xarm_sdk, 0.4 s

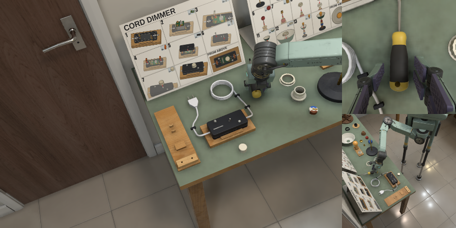R 586 -405 38, 14 -32 -94, -92 -39 0, 50. Base. Camera 437 365 966, 35 -48 -80, -91 -40 -15
arm.set_servo_cartesian([586.1, -404.8, 38.1, -179.7, -20.1, -67.3])
arm.set_gripper_position(351)
base.move(0.0, 0.0, 0.0)

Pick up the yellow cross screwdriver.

arm.set_servo_cartesian([586.1, -405.1, 32.5, -179.7, -20.2, -67.2])
